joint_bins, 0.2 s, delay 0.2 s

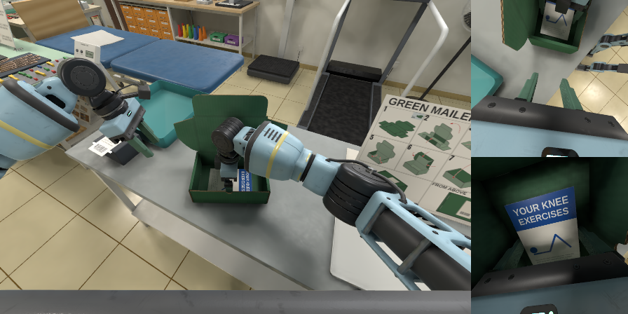R joints 86 1 -75 63 60 -90 150, 536 18 16, 0 0 -100, -100 3 0, 105. L joints 87 45 -53 92 88 -95 -49, 537 235 182, 0 -34 -94, -100 1 -1, 44. Torso joints 444. Base. Head 0 49. Camera 170 0 555, 66 0 -75, 0 -100 0

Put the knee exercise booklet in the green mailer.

129 128 129 129 128 127 128 255 128 128 128 128 128 128 128 103 128 128 128 128 128 128
